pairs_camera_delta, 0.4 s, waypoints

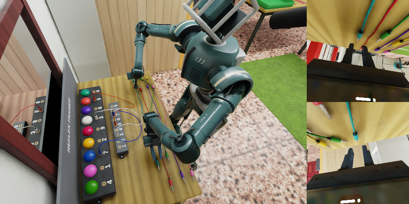R -150 -193 1302, -24 -5 97, -95 23 -23, 25. L 20 285 903, 16 98 11, 97 -18 18, 25. Base. Camera 930, 2 -65 -76

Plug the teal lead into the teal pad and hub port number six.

R: position x=-2 y=+28 z=+30 rotation rx=-0.2 ry=+2.3 rz=+2.6 | L: position x=-1 y=+26 z=+30 rotation rx=-0.4 ry=-0.3 rz=-0.5 | base forward=+0 left=+0 turn_left=+0.0
